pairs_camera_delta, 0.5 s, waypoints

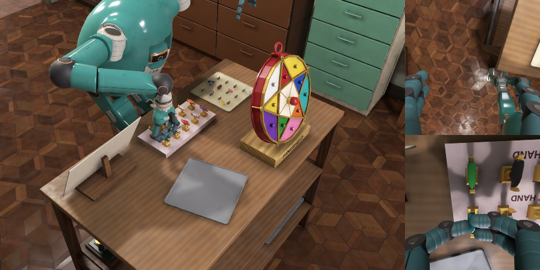R -133 10 1497, -1 73 68, 62 -52 58, 2, tips 0 -12 130, 12 5 125, -12 9 129. L 195 -565 1892, -1 73 68, -50 58 -64, 126, tips 0 75 145, 12 -74 147, -12 -74 147. Base. Camera 1090, 2 -73 -68

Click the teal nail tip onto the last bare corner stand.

R: rotation rx=+0.0 ry=+0.0 rz=+0.2 grip=-2 thumb thumb_x=+0 thumb_y=+2 thumb_z=-1 index index_x=+0 index_y=+0 index_z=+1 middle middle_x=+0 middle_y=-4 middle_z=-2 | L: position x=+0 y=+0 z=+0
